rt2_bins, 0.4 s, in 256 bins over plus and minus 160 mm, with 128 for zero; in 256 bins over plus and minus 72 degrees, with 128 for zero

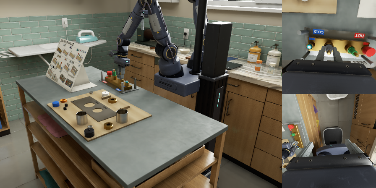R 371 70 346, 0 0 -100, 0 -100 0, 110. L 257 410 79, 1 10 -99, 100 -7 0, 27. Base. Camera -947 1272 563, 70 -60 -38, -65 -76 1

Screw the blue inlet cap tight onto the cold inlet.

0 128 128 128 128 128 128 0 126 144 134 128 128 128 195 128 128 128
